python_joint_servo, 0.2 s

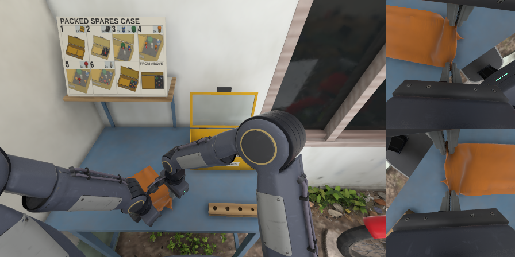R joints -38 48 1 101 -15 42 -85, 374 83 56, -3 12 -99, 68 73 6, 3. L joints -24 17 -12 142 -43 21 8, 302 154 55, 16 -7 -98, -68 -73 -6, 5. Torso joints 476. Base. Head 0 41. Camera 56 1 697, 75 0 -66, 0 -100 0
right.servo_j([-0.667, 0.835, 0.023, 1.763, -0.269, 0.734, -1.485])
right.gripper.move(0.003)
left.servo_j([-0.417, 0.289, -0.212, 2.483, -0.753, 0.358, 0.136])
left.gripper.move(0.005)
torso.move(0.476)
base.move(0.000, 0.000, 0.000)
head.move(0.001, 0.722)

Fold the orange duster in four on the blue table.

right.servo_j([-0.679, 0.848, 0.002, 1.783, -0.271, 0.699, -1.480])
right.gripper.move(0.004)
left.servo_j([-0.450, 0.328, -0.261, 2.503, -0.821, 0.289, 0.205])
left.gripper.move(0.004)
